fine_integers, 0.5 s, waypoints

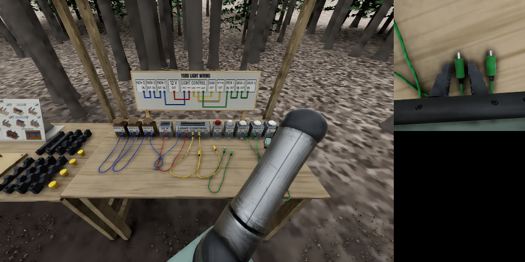R 261 -594 16, 18 -19 -96, -72 -69 0, 26. Head -33 39. Camera 5 104 665, 65 -42 -63, -54 -84 0
26088,-59352,1551,27736,-11814,3705,2639,-5720,6781

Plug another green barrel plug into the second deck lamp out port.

26086,-59355,2239,27798,-11695,3714,39,-5743,6782
